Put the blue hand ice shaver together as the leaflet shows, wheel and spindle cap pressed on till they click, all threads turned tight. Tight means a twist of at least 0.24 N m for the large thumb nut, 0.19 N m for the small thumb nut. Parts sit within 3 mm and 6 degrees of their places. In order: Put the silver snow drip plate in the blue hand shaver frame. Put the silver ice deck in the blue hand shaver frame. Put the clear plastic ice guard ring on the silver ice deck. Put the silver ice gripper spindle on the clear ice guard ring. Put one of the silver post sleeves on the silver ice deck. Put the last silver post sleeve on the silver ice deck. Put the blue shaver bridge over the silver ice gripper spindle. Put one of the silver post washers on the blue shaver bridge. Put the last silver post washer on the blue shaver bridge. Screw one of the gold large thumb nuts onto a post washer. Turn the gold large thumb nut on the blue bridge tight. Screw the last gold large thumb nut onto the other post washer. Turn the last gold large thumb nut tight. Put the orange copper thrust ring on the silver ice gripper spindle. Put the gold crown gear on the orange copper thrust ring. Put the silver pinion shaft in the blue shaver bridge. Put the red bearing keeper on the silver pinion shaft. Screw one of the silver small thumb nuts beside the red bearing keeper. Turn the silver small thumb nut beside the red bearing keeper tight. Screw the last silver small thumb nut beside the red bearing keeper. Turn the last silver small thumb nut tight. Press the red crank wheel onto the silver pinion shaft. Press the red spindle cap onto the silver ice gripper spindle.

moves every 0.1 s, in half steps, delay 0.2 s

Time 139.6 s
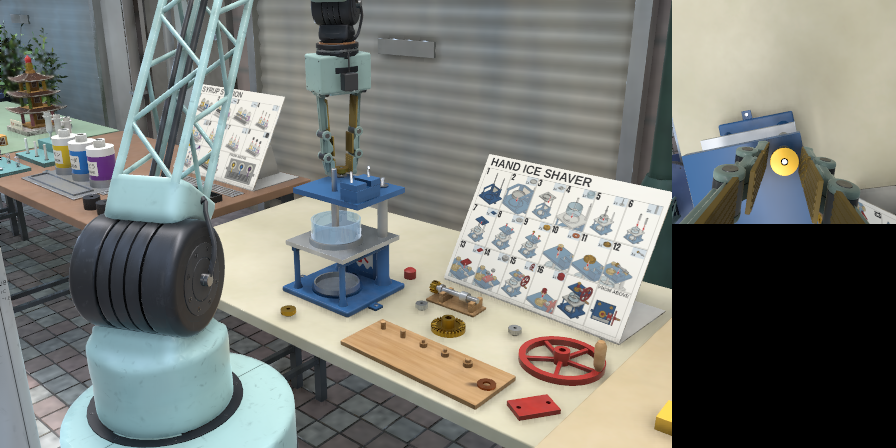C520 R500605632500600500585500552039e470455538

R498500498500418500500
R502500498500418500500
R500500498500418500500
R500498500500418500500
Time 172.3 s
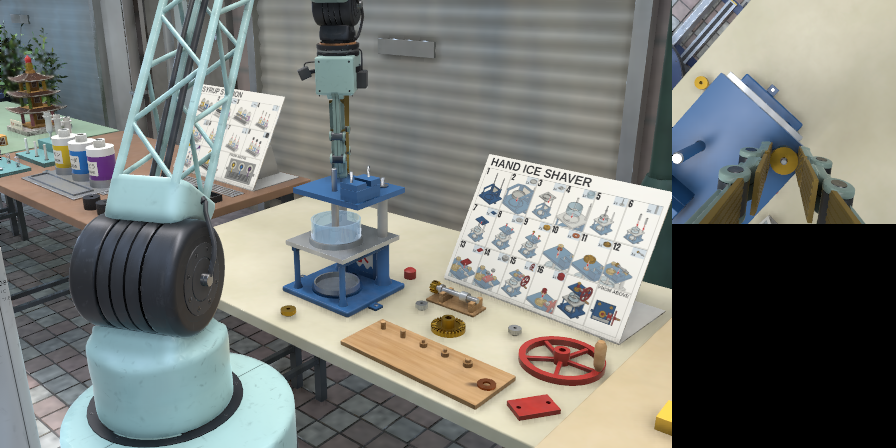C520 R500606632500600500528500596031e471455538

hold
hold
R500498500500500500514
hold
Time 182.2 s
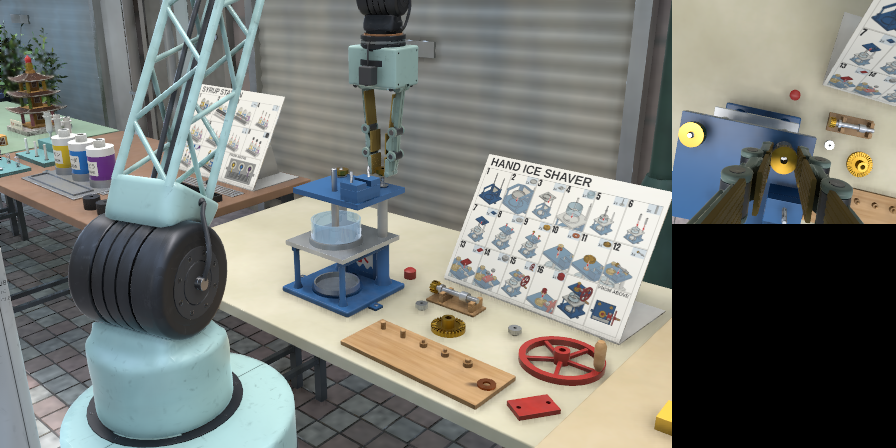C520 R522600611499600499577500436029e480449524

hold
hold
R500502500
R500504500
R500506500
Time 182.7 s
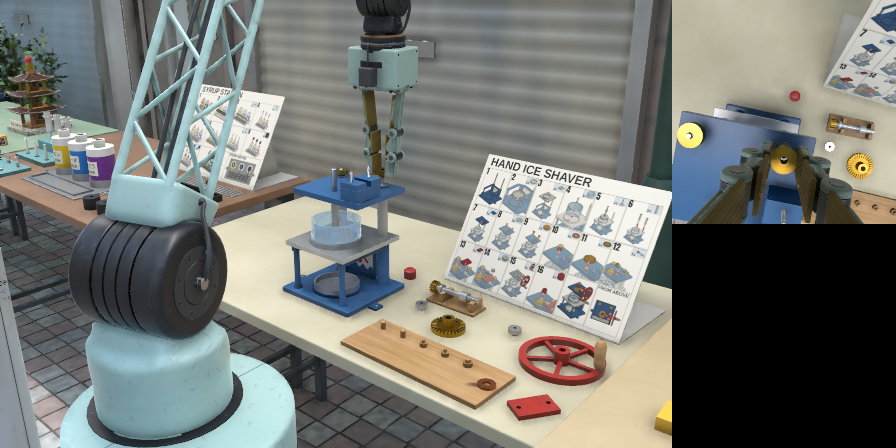C520 R522600611499600500577500436029e479449524

R500506500
R500508500
R500508500
R500506500
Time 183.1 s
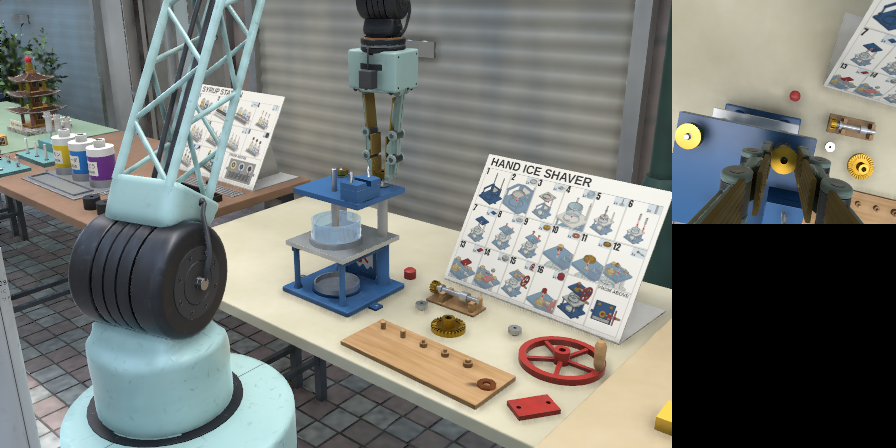C520 R522602611499600500577500436029e480449525

R500506500
R500508500
R500508500
R500506500
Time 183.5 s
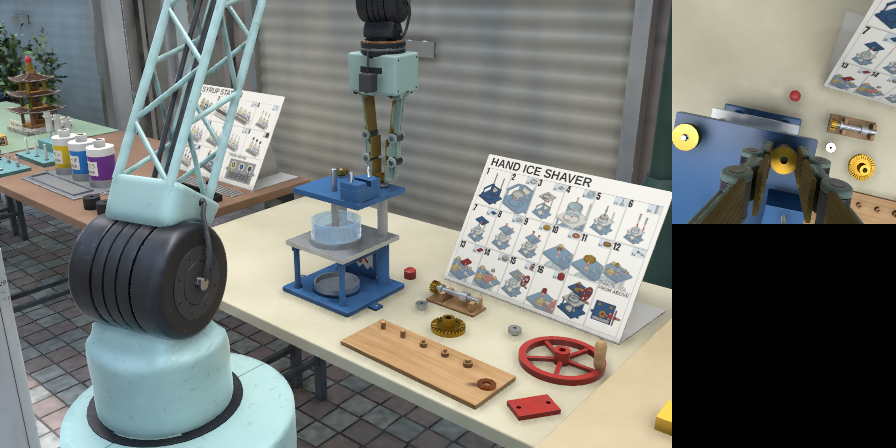C520 R522603611499600500577500436029e480450525

R500504500
hold
R500504500
hold
hold
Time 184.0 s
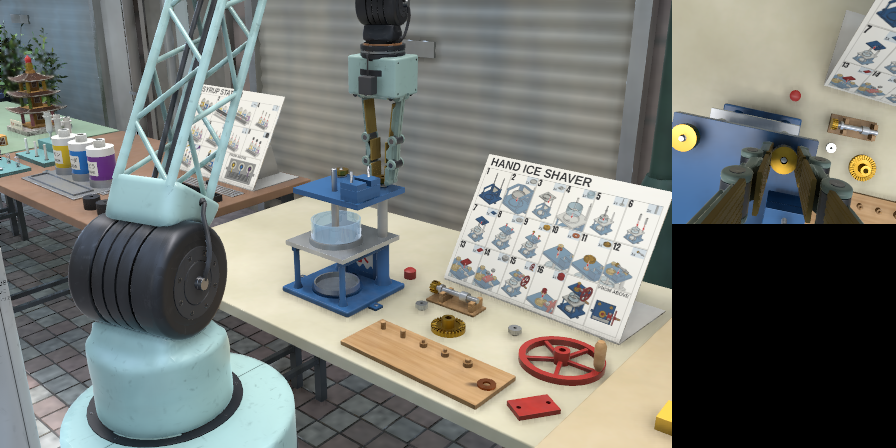C520 R522604611499600500577500436029e480450526

R500504500500534500500
R500504500500570500500
R500504500500584500500
R500504500500584500500
R500504500500584500500
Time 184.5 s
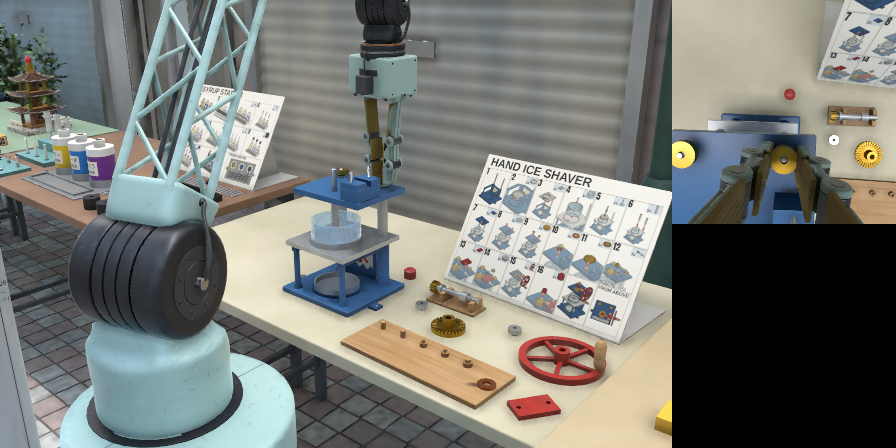C520 R522604611500600500559500419029e480450526

R500504500500584500500
R500504500500584500500
R500504500500584500500
R500504500500584500500
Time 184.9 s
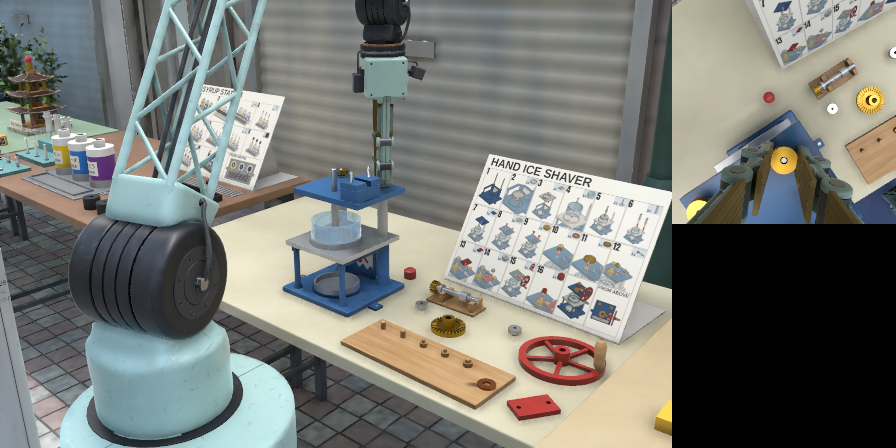C520 R522604611500600500501500400029e480450526

R500504500500584500500
R500504500500584500500
R500504500500584500500
R500504500500584500500
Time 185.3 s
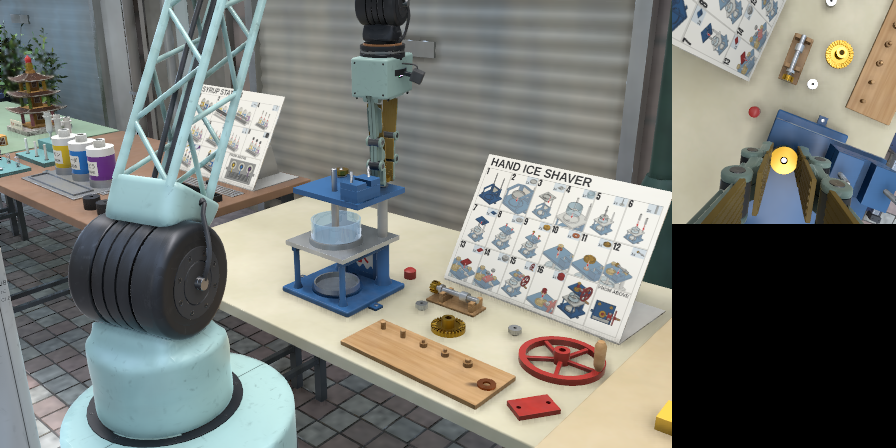C520 R522604611500600500443500418029e480450526

R500504500500584500500
R500504500500584500500
R500504500500584500500
R500504500500584500500
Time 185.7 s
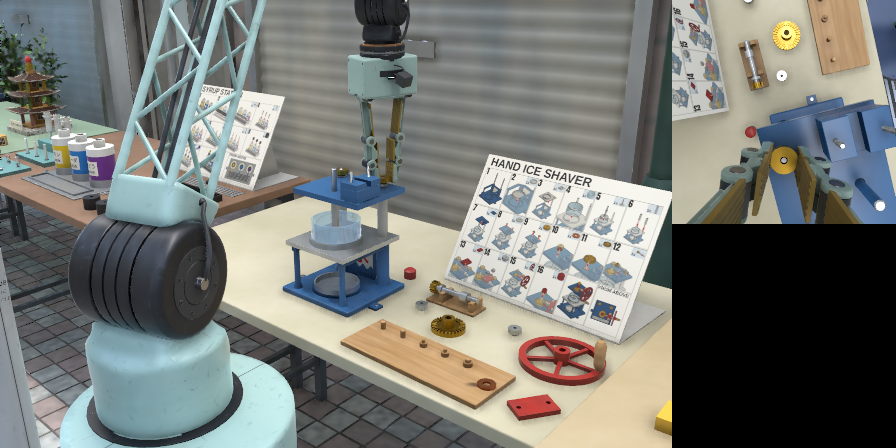C520 R522604611500600500406500467029e480450525

R500504500500584500500
R500504500500584500500
R500504500500584500500
R500506500500584500500
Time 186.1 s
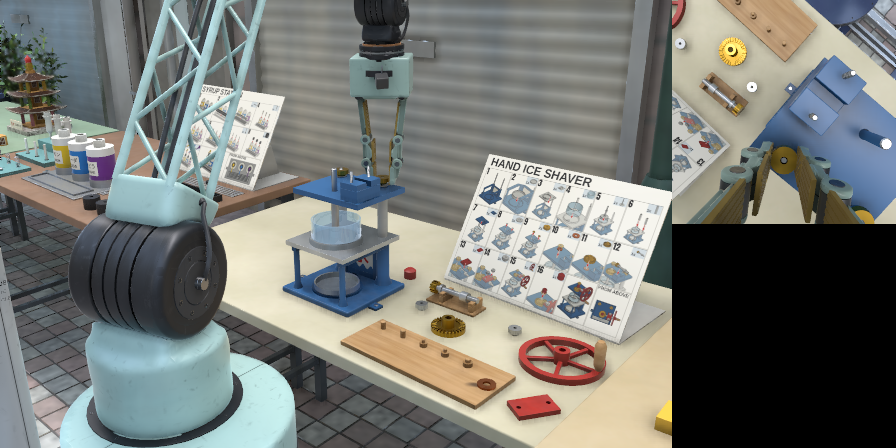C520 R522604611500600500404500527029e480450526

R500506500500586500500
R500506500500584500500
R500506500500584500500
R500506500500584500500
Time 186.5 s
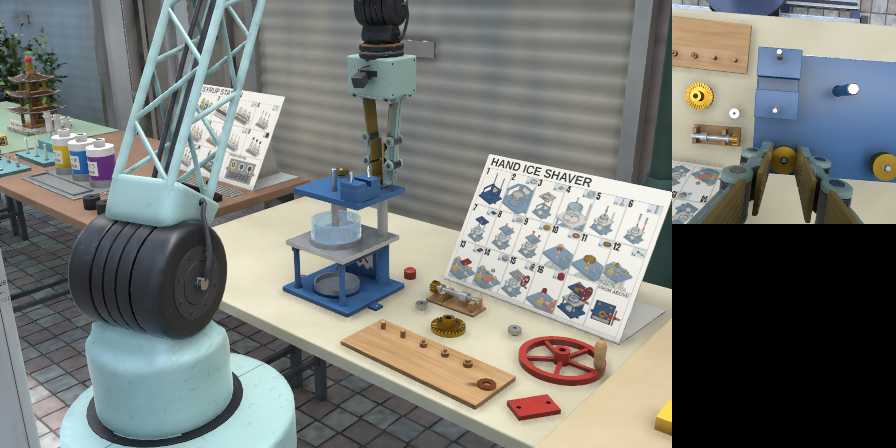C520 R522605611501600500438500579029e480450526

R500506500500584500500
R500506500500584500500
R500506500500584500500
R500506500500584500500
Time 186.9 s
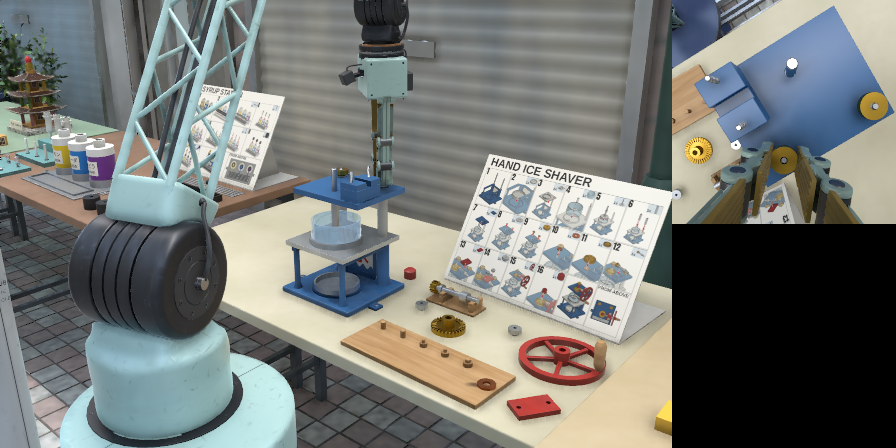C520 R522605611500600500495500600029e480450526

R500506500500584500500
R500506500500584500500
R500506500500584500500
R500506500500584500500
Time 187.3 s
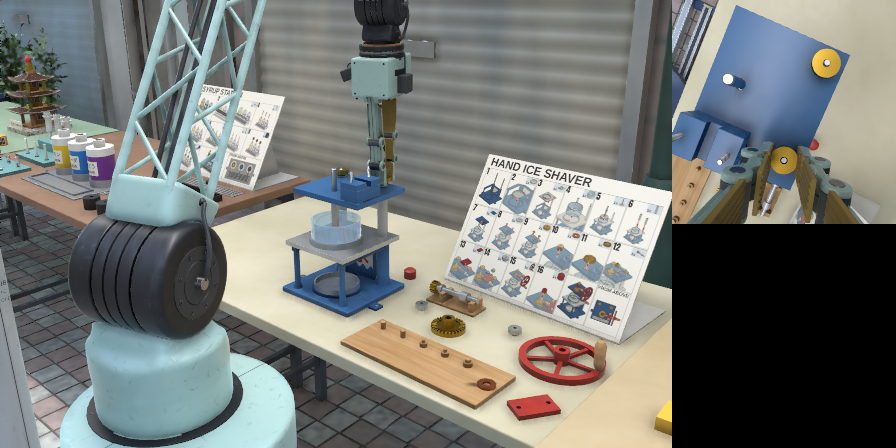C520 R522605611500600499554500584029e480450526

R500506500500586500500
R500506500502586500500
R500506500502584500500
R500506500500584500500
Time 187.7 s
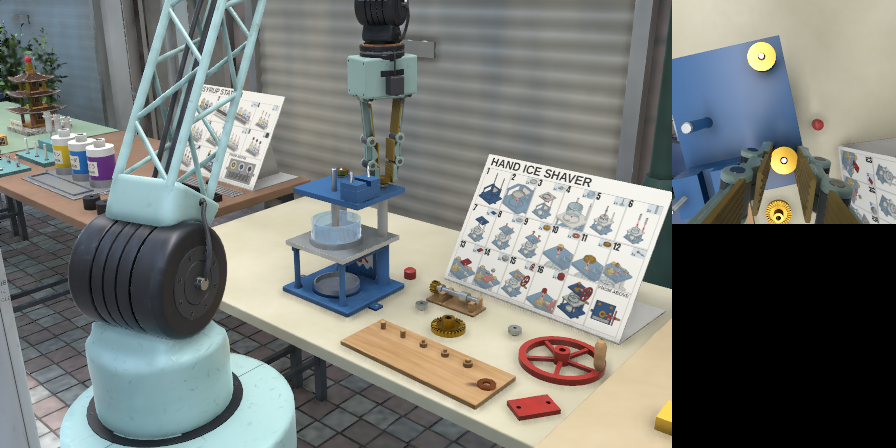C520 R522605611500600500593500537029e480450526

R500506500500574500510
R500506500500542500500
R500506500500514500500
hold
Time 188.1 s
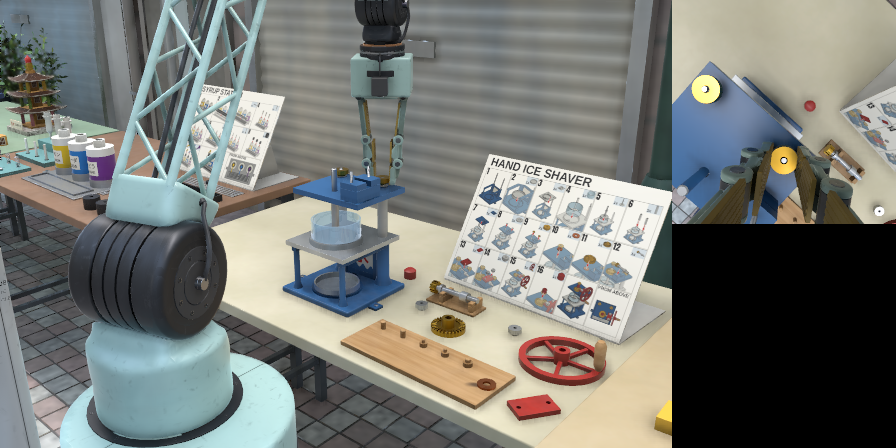C520 R522605611500600500598500478029e480450526

hold
hold
hold
hold
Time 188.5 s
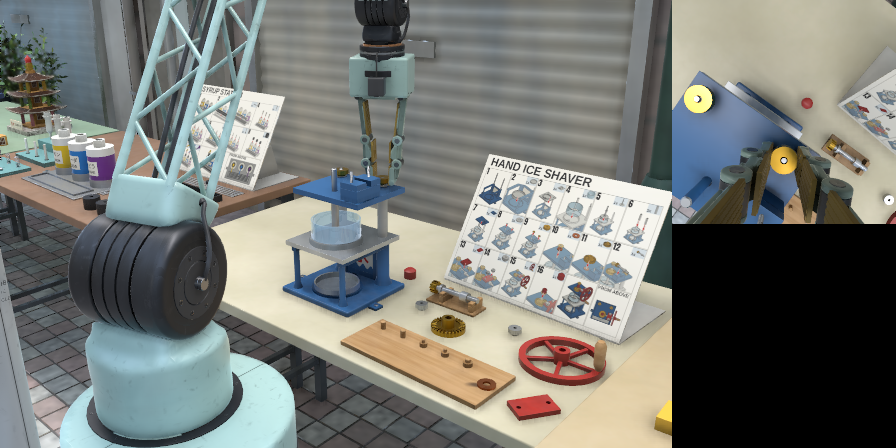C520 R522605611500600500596500472034e480450526

R500498502500490500500
R500498500500458500500
R500500500500430500500
R500500500500418500500
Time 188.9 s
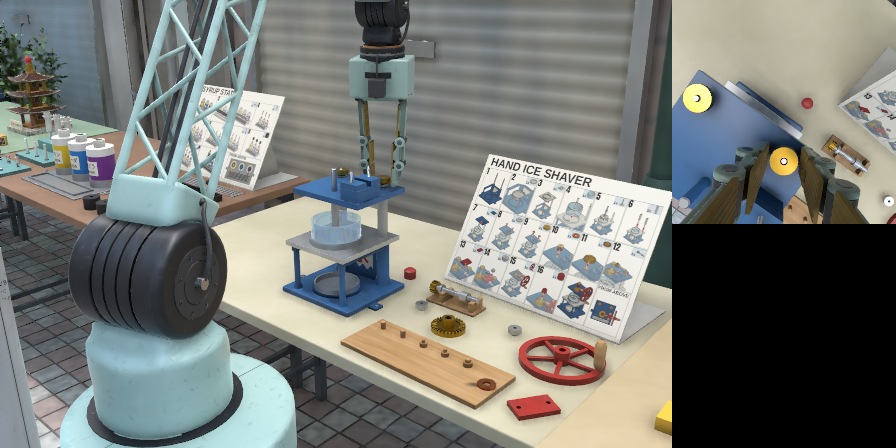C520 R522605611500600500597500475039e480450526

R500500500500418500500
R500500500500418500500
R500500500500418500500
R500500500500416500500
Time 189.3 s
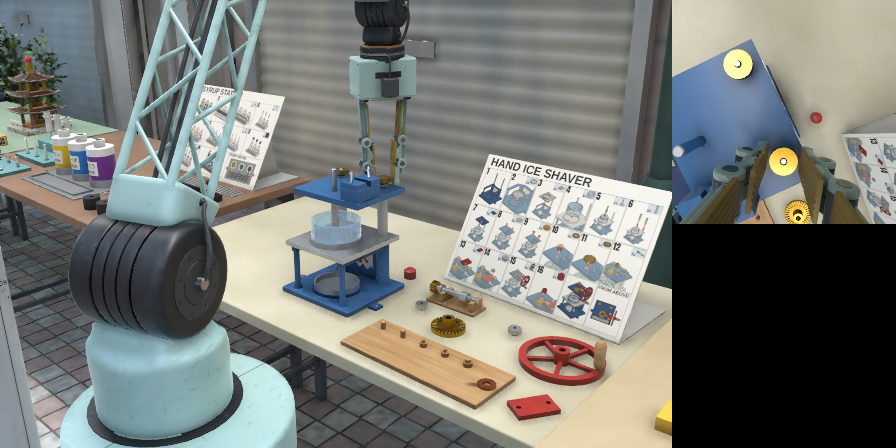C520 R522605611500600500595500530039e480450526

R500498500500416500500
R500500500500418500500
R500500500500418500500
R500500500500418500500
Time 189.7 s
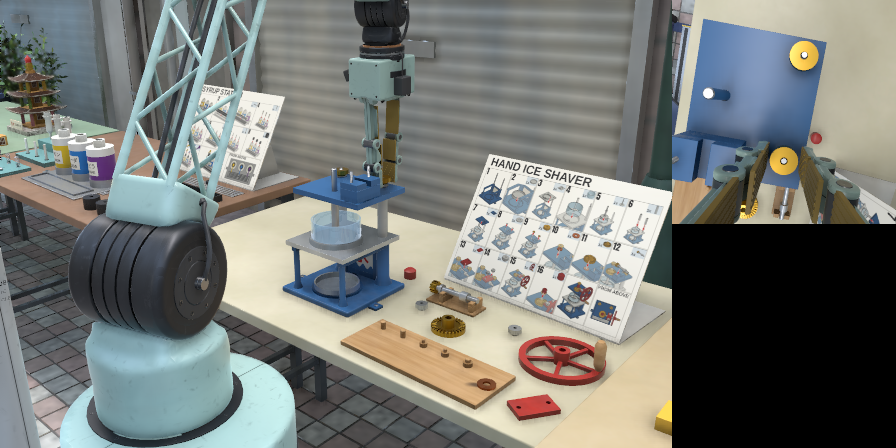C520 R522605611500600500559500580039e480450526

R500500500500418500500
R500500500500418500500
R500500500500416500500
R500498500500416500500
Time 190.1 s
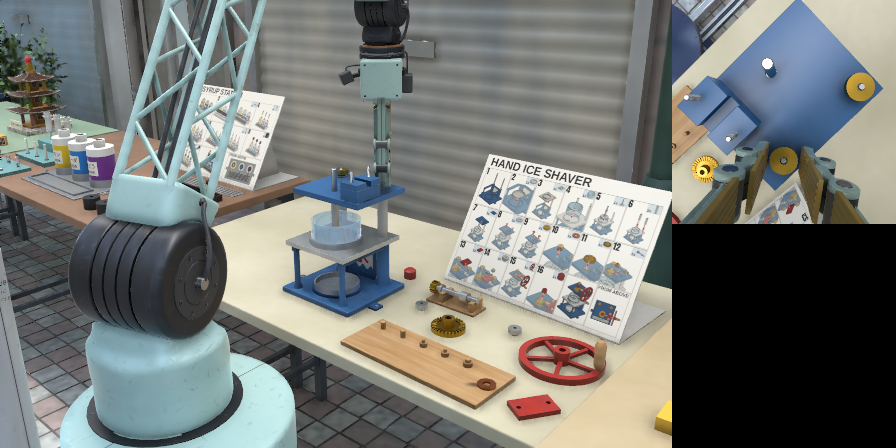C520 R522605611500600500494500600039e480450526

R500500500500418500500
R500500500500418500500
R500500500500418500500
R500500500500418500500
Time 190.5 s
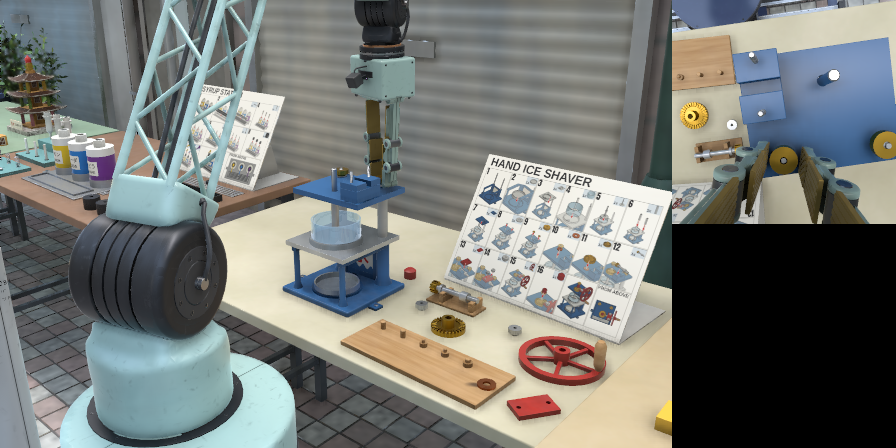C520 R522605611500600500443500582039e480450526

R500500500500418500500
R500500500500418498500
R500500500500416498500
R500498500500416500500
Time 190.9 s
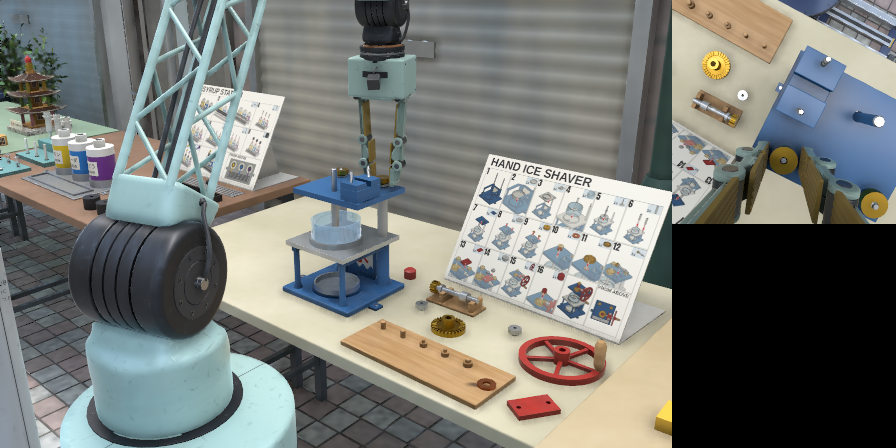C520 R522605611500600500404500527039e480450526

R500500500500418500500
R500500500500418500500
R500500500500418500500
R502500500500418500500
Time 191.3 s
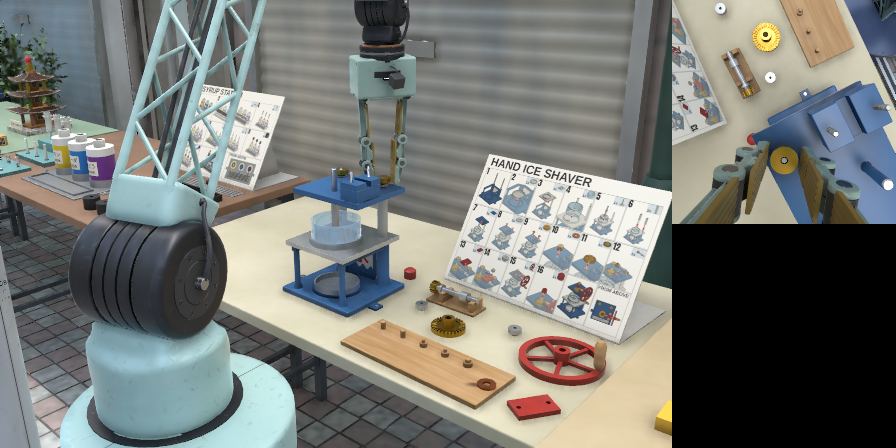C520 R522605611500600500404500473039e480450526

R500500500500418500500
R500500500500418500500
R500498500500418500500
R500498500500416500500
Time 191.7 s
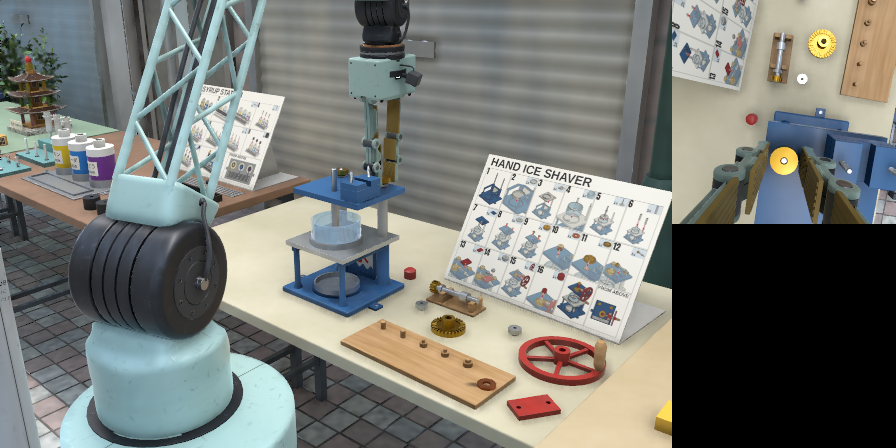C520 R522605611500600500437500422039e480450526

R500500500500416500500
R500502500500418500500
R500500500500418500500
R500498500500418500500
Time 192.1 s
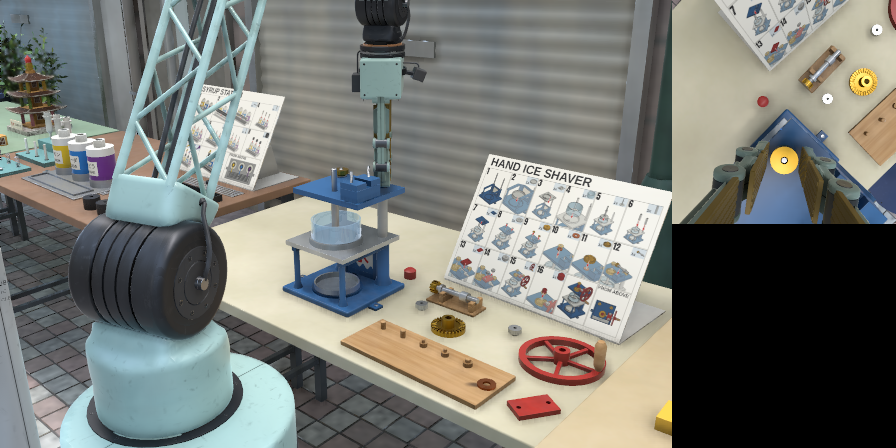C520 R522605611500600500495500400039e480450526

R500500500500418500500
R500500500500418500500
R500500500500432500482
R500500500500464500500
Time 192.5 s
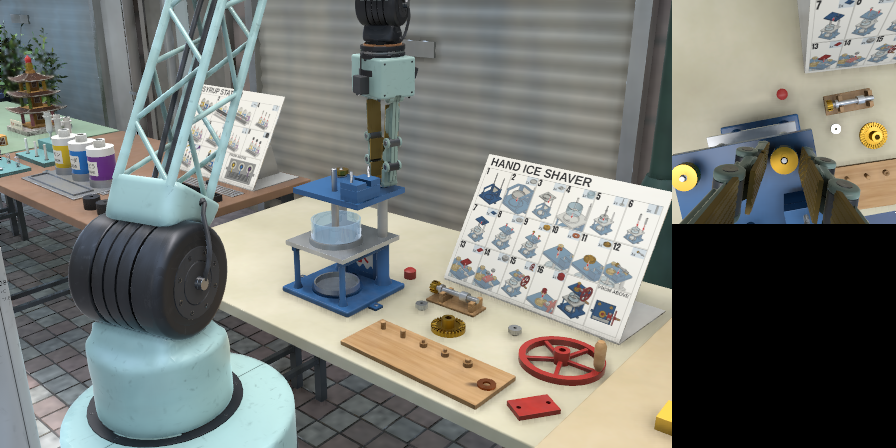C520 R522605611500600500553500415039e480450526

hold
hold
hold
hold
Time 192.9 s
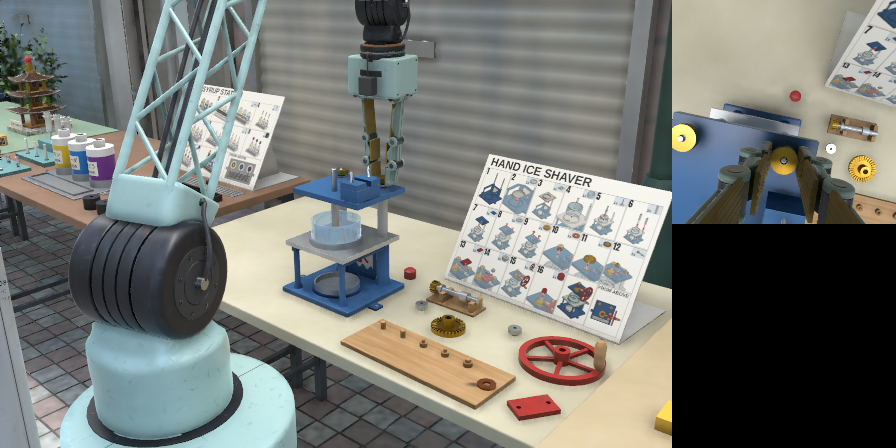C520 R522605611500600500577500436031e480450526

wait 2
R500500500500536500500
R500500500500570500500
R500500500500582500500
R500500500500582500500
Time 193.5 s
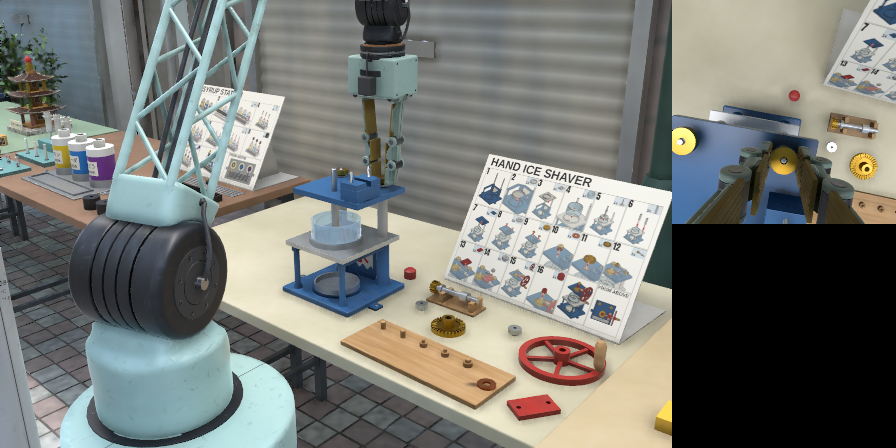C520 R522605611500600500570500429031e480450526

R498500500500582500500
R498500500500582500500
R498500500500584500500
R500500500500584500500
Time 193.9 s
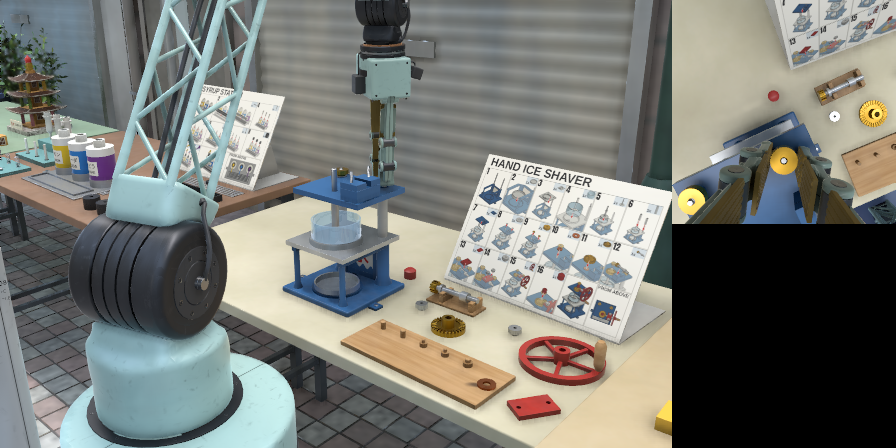C520 R522605611500600500516500401031e480450526

R500500500500582500500
R498500500500582500500
R498500500500582500500
R498500500500584500500
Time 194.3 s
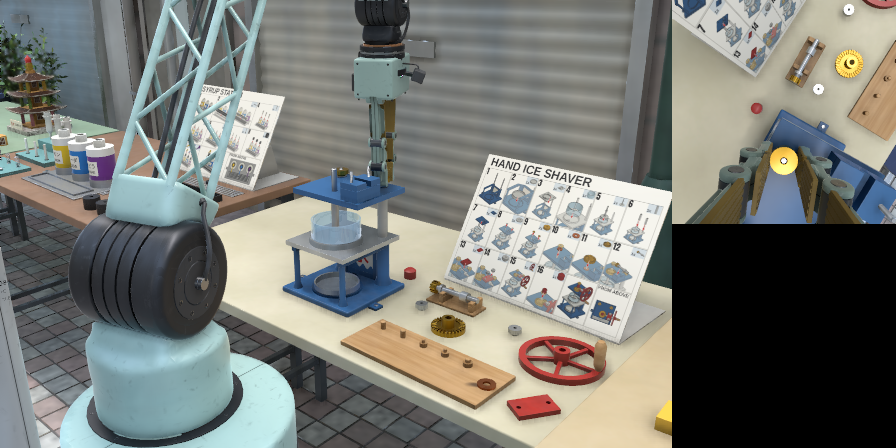C520 R522605611500600500455500411031e480450526

R500500500500584500500
R500500502500582500500
R500500502500582500500
R500500502500582500500
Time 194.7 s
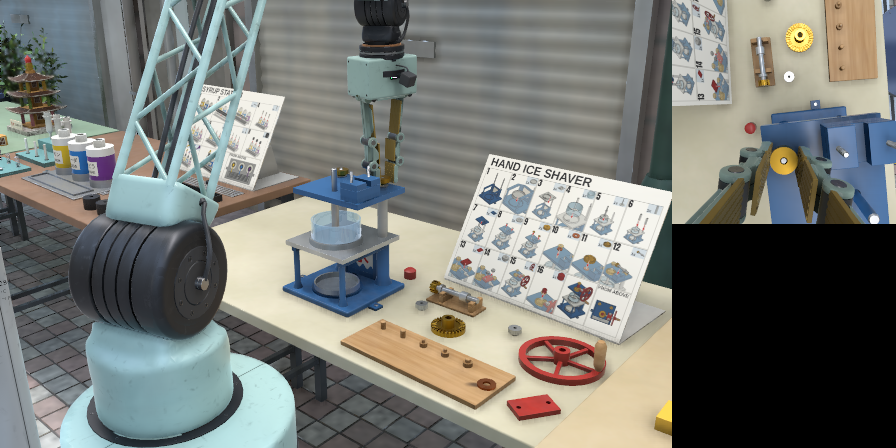C520 R522605611500600500411500454031e480450526

R500500502502582500500
R500500502502584500500
R500500502500584500500
R500500502500582500500
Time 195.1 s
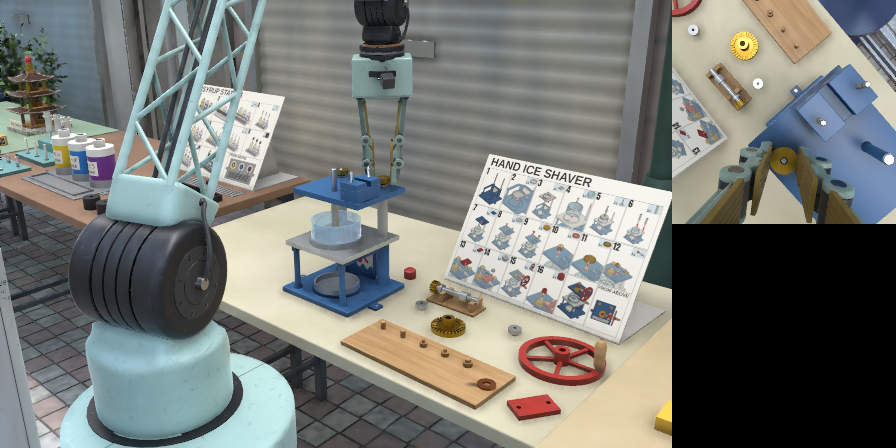C520 R522605611500600500401500513031e480450526

R500500502500582500500
R500500502502582500500
R500500502500582500500
R500500500500584500500
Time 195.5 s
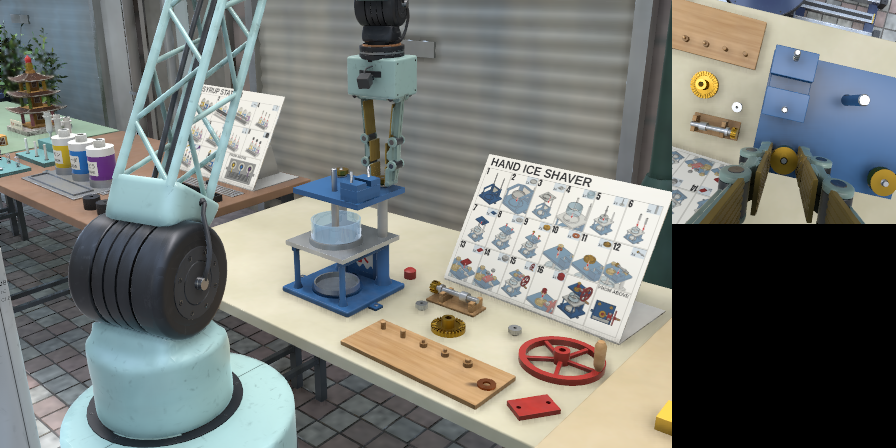C520 R522605611500600500427500569031e480450526

R500500500500584500500
R500500500502582500500
R500500500500582500500
R500500500500582500500
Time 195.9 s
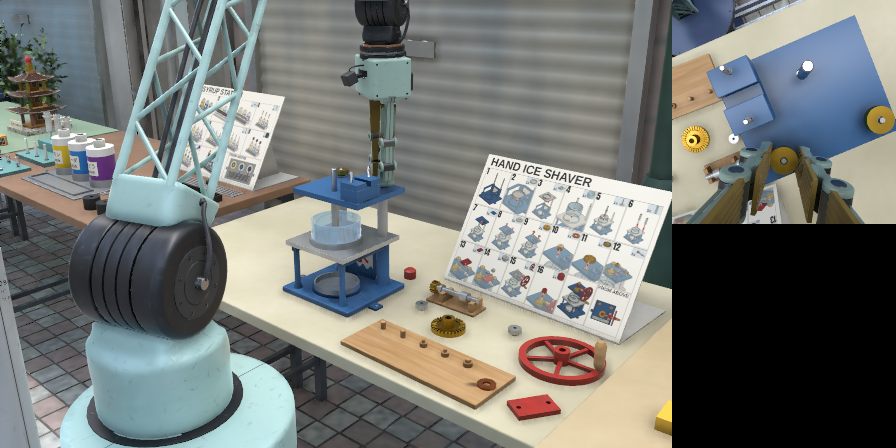C520 R522605611500600500481500598031e480450526

R500500500500584500500
R500500500500584500500
R500500500500582500500
R500500500500582500500
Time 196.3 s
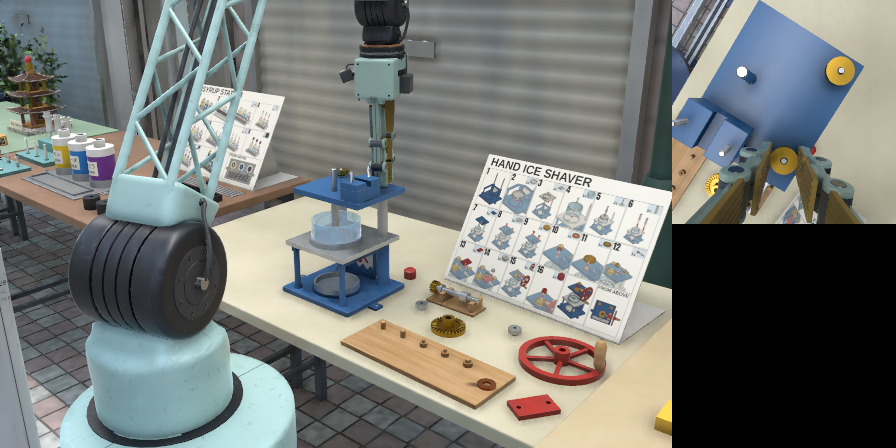C520 R522605611500600500541500591031e480450526

R500500500500582500500
R500500500500582500500
R500500500500584500500
R500500500500584500500
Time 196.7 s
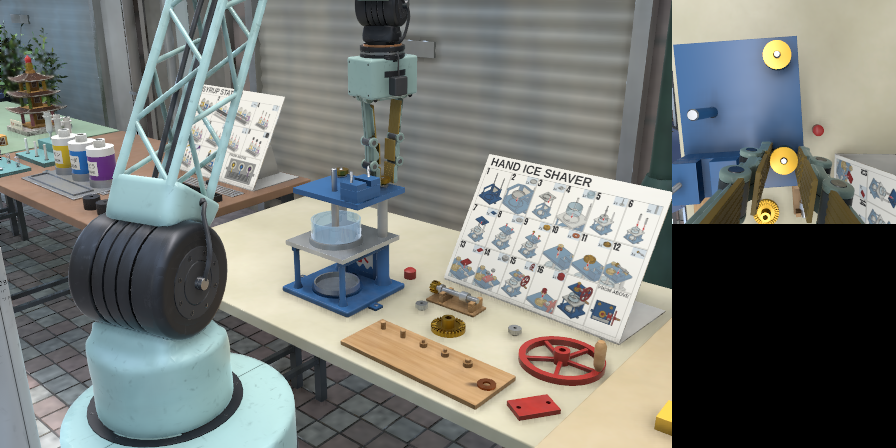C520 R522605611500600500586500550031e480450526

R500500500500582500500
R500500500500572500510
R500500500500542500508
hold
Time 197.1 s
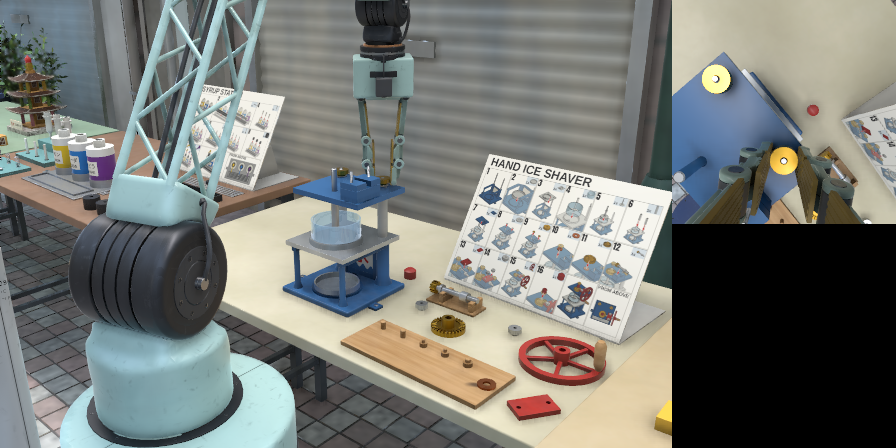C520 R522605611500600500599500484031e480450526

hold
R500500500500488500500
R500500500500458500500
R500500500500430500500
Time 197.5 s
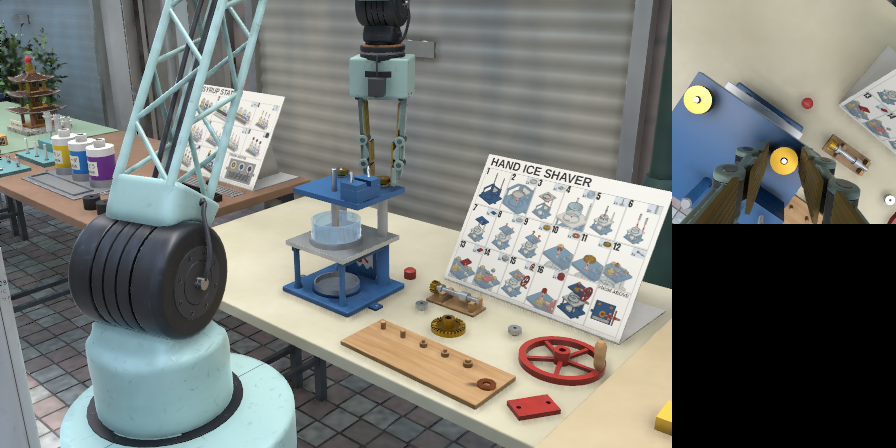C520 R522605611500600500596500472039e480450526

R500500500500418500500
R500500500500416500500
R500500500500416500500
R500500500500418500500
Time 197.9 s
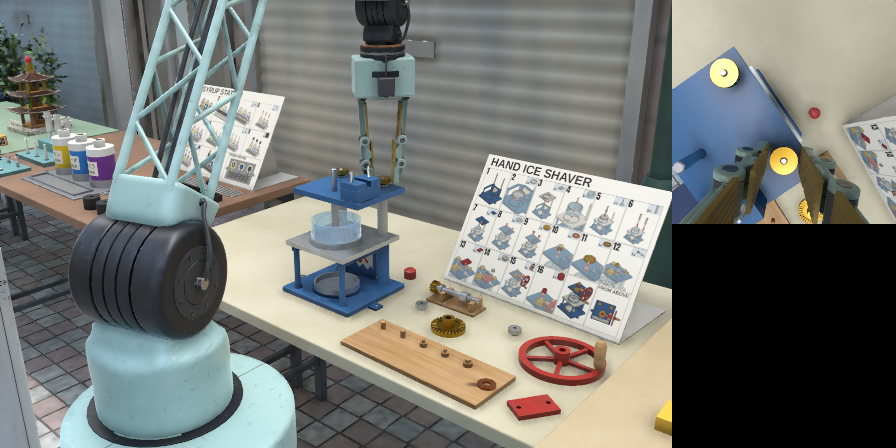C520 R522605611500600500599500515039e480450526

R500500500500418500500
R500500498500418500500
R500500498500418500500
R500500500500418500500
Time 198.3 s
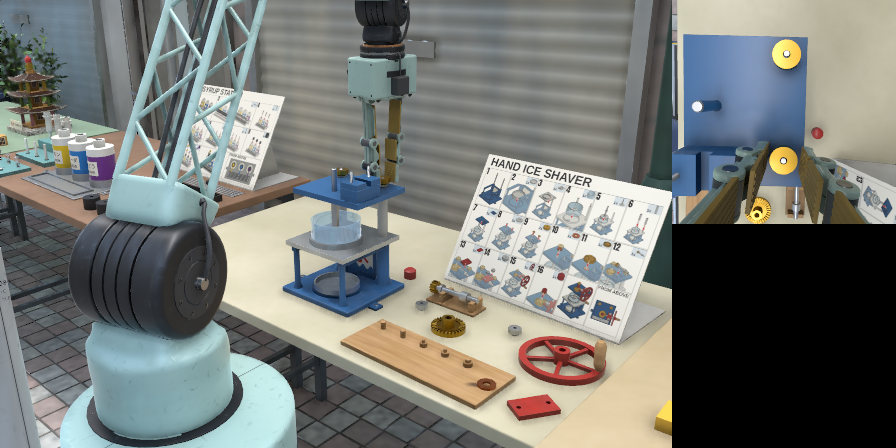C520 R522605611500600500571500570039e480450526

R500500502500416500500
R500500500500416500500
R500500500500418500500
R500500500500418500500
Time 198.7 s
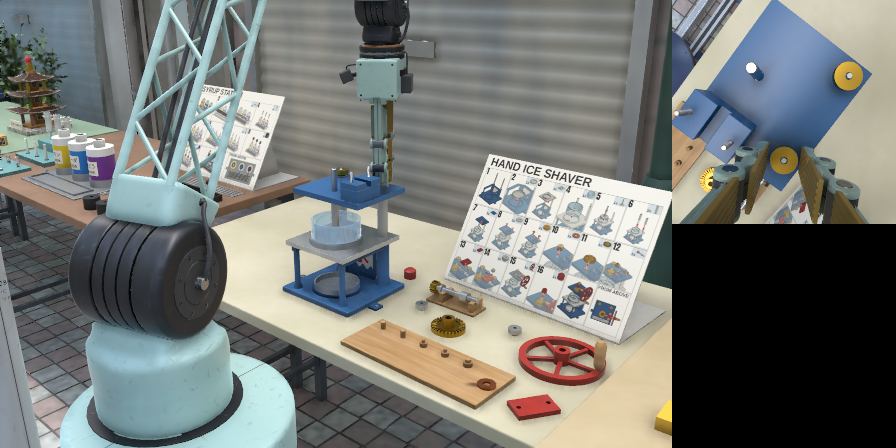C520 R522605611500600500517500599039e480450526

R500500500500418500500
R500500500500418500500
R500500500500418500500
R500500500500416500500
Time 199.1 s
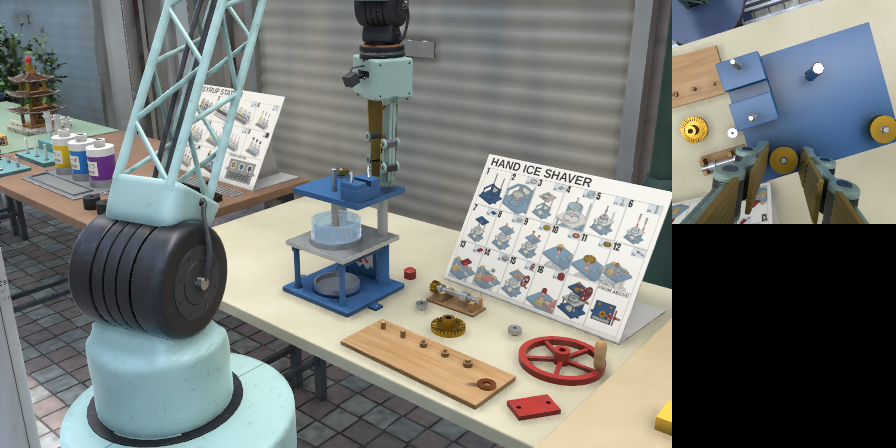C520 R522605611500600500457500590039e480450526

R500500500500418500500
R500500500500418500500
R500500500500418500500
R500500500500418500500
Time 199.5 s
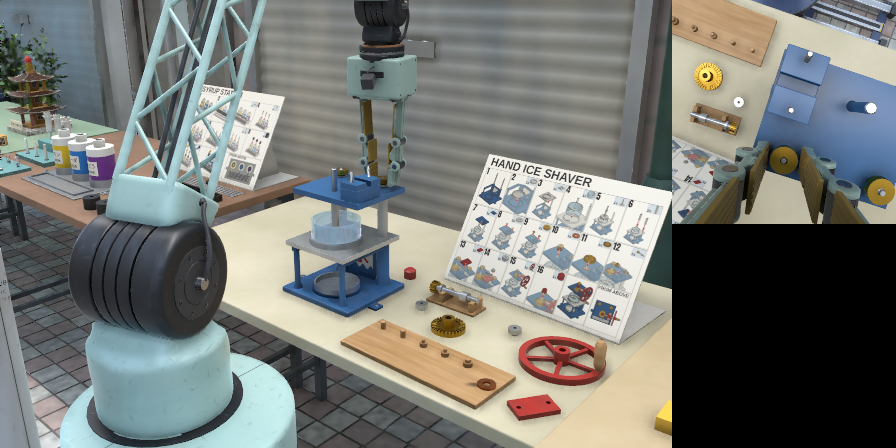C520 R522605611500600500412500548039e480450526

R500500500500418500500
R500500500500416500500
R500500500500416500500
R500500500500418500500
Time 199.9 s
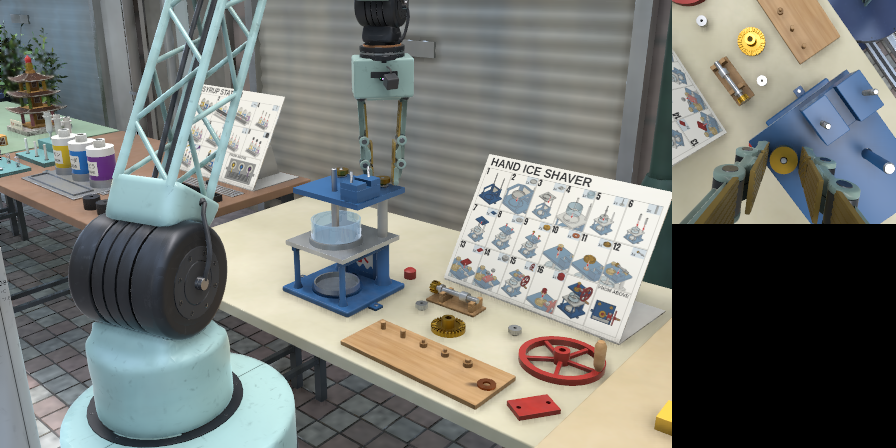C520 R522605611500600500401500489039e480450526

R500500500500418500500
R500500500500418500500
R500500500500418500500
R500500500500418500500
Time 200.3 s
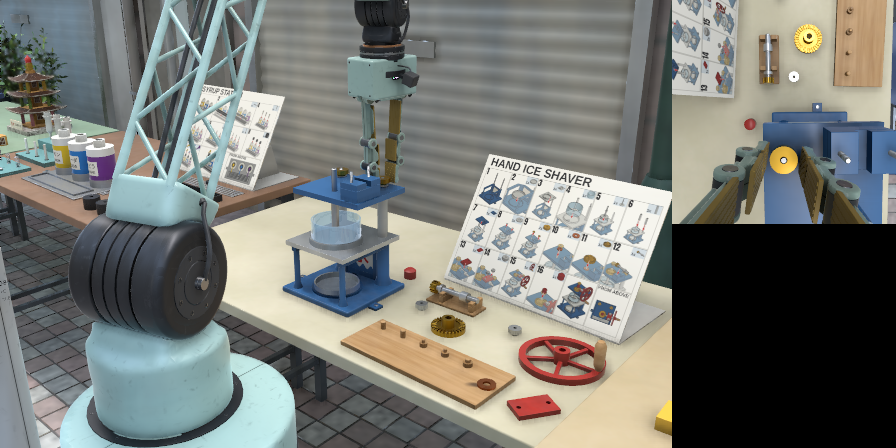C520 R522605611500600500426500433039e480450526

R500500500500418500500
R500500500500418500500
R500500500500416500500
R500500500500416500500
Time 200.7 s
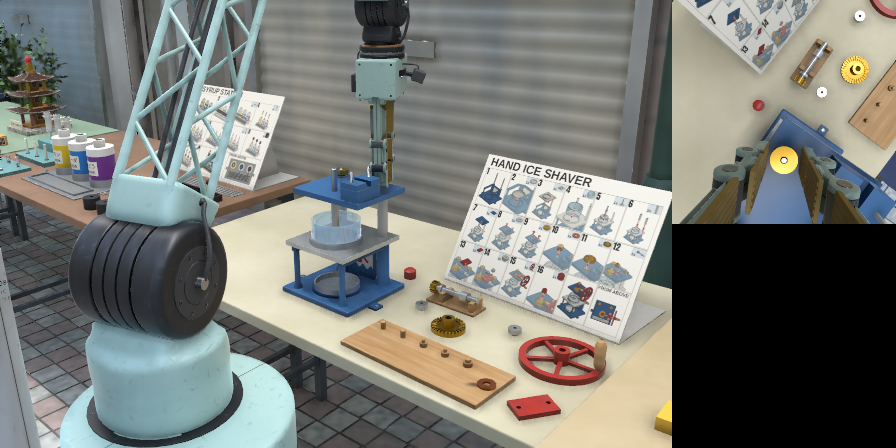C520 R522605611500600500479500402039e480450526

R500500500500418500500
R500500500500418500500
R500500500500418500500
R500500500500434500482
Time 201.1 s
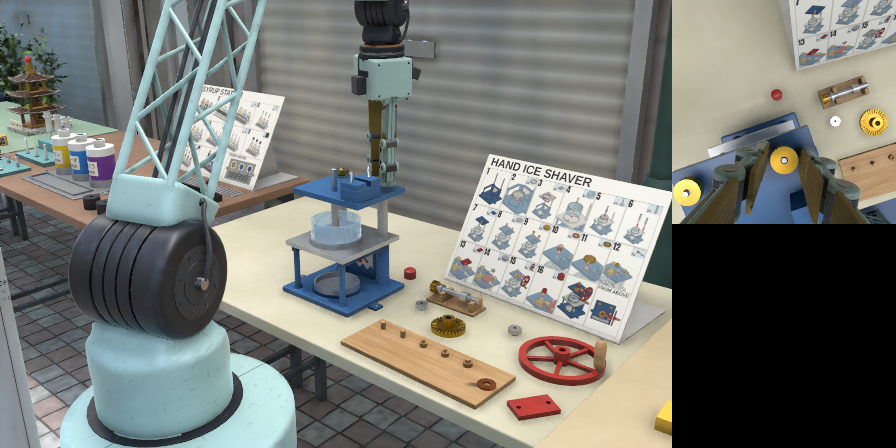C520 R522605611500600500540500408039e480450526

R500500500500466500500
hold
hold
hold
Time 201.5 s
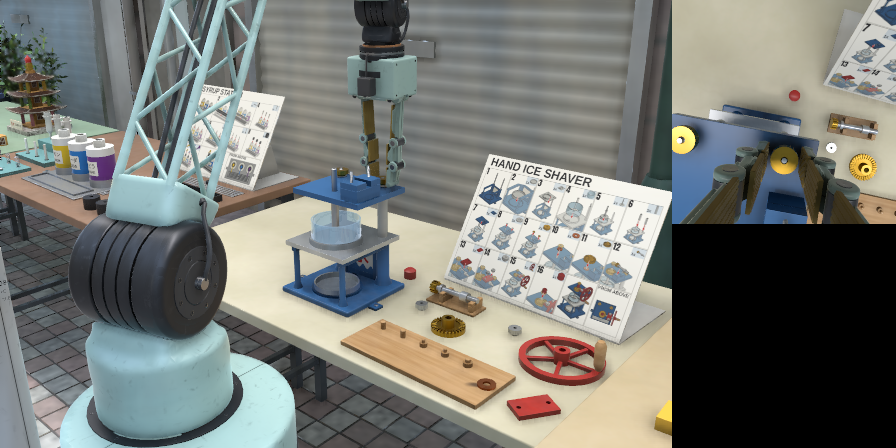C520 R522605611500600500576500436035e480450526

hold
hold
R500500500500500500490
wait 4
R500500500500534500500
R500500500500568500500
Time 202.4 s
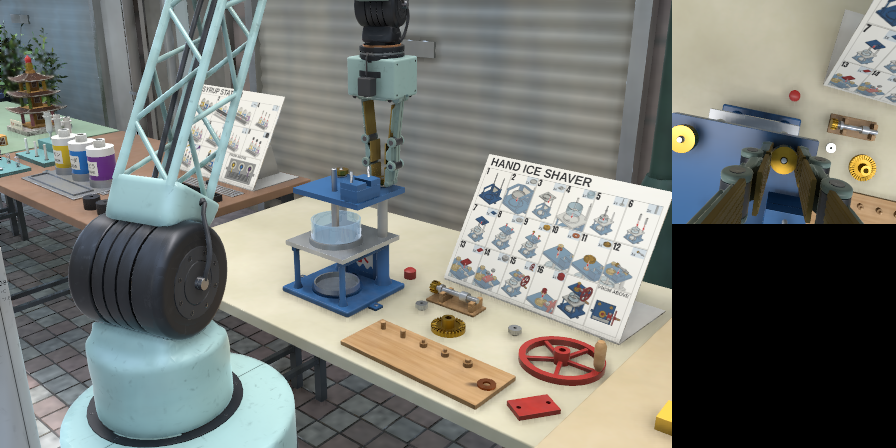C520 R522605611500600500576500435029e480450526

R500500500500582500500
R500500500500582500500
R500500500500582500500
R500500500500582500500
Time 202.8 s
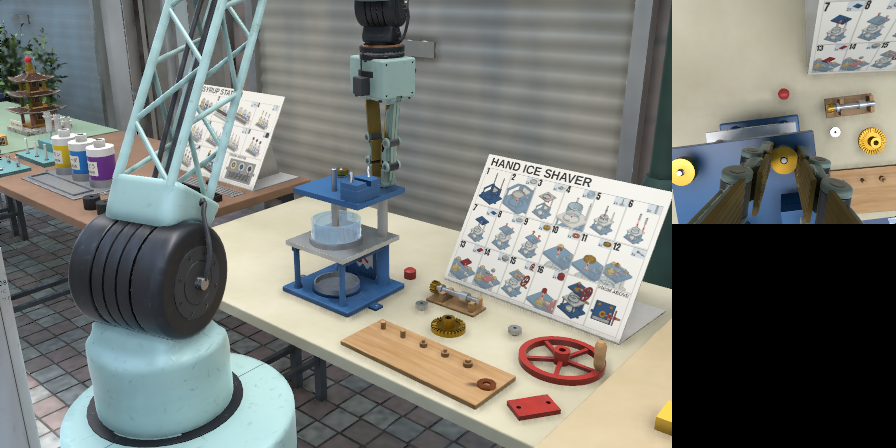C520 R522605611500600500545500411029e480450526

R500500500500584500500
R500500500500584500500
R500500500500582500500
R500500500500582500500
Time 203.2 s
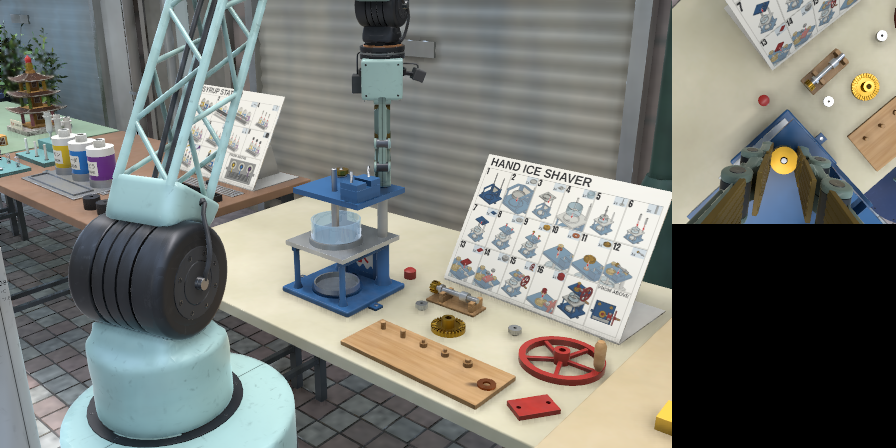C520 R522605611500600500485500401029e480450526

R500500500500582500500
R500500500500582500500
R500500500500582500500
R500500500500584500500
